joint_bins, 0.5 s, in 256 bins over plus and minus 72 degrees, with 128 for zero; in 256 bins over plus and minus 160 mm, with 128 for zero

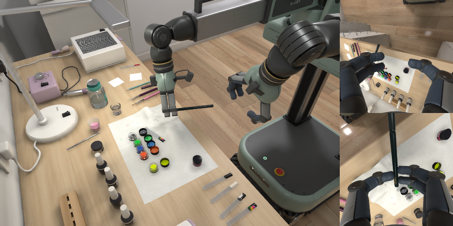R joints -1 91 240 15 -90 -59, 715 -94 59, 2 26 -97, 49 84 23, 4, tips 0 -12 130, 12 9 130, -12 10 130. L joints 1 100 128 25 -99 -85, 591 75 158, 0 -41 -91, -2 91 -41, 44, tips 0 31 129, 12 -30 130, -12 -30 131. Torso joints 535. Camera 969 418 602, -31 -65 -69, -88 48 -6

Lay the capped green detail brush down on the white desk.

122 126 138 110 129 190 0 128 128 128 128 128 128 128 128 128 128 128 128 128 128 128 89 128 128 128 128 128 128 128 128 128 128
